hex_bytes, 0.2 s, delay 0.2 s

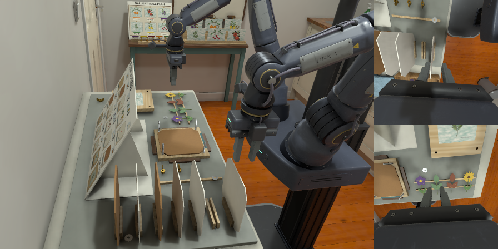R -23 496 1117, 0 100 0, -18 0 98, 20. L 173 447 579, -2 100 0, 98 1 18, 30. Base. Camera 656, 4 53 85, 100 -7 0

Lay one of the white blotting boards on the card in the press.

800800800800800800D238008008007F88077FDBAA800800800
